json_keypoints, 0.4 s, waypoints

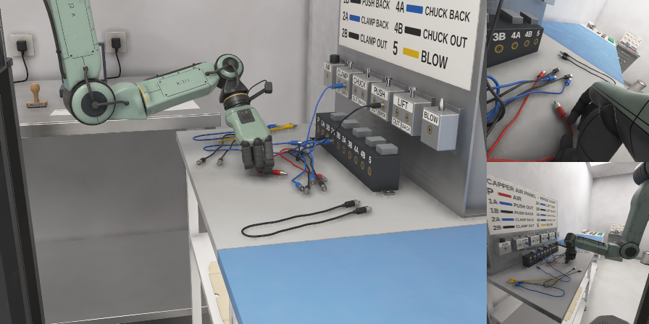R 502 -10 1, 14 2 -99, 10 -99 0, 10, tips 22 36 129, 23 77 130, 8 52 89, -13 48 80. Base. Camera 219 -1326 477, 17 93 -32, 98 -18 -1
{"arm": {"points": [485.5, -12.1, 119.9, 500.5, 4.6, 1.1, 503.7, -25.0, 1.0], "thumb": [22.0, 35.8, 128.5], "index": [23.4, 77.3, 130.2], "middle": [7.7, 52.1, 89.4], "ring": [-13.4, 48.0, 80.1]}, "base": [0.0, 0.0, 0.000]}

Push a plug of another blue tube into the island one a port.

{"arm": {"points": [474.2, -12.9, 163.5, 495.7, 4.1, 45.7, 498.8, -25.2, 45.8], "thumb": [22.0, 36.2, 128.5], "index": [22.8, 77.1, 130.1], "middle": [7.6, 52.4, 89.2], "ring": [-13.5, 48.0, 80.2]}}
